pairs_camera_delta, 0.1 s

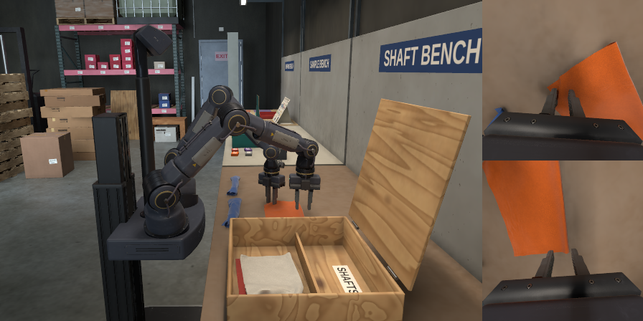R 235 173 1428, -1 97 24, 100 3 -6, 34. L 133 177 1648, 1 97 23, 76 14 -63, 22. Base. Camera 1374, -1 -97 -23

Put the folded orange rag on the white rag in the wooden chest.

R: position x=+0 y=+0 z=+0 | L: position x=+0 y=+1 z=+0 | base forward=+0 left=+0 turn_left=+0.0
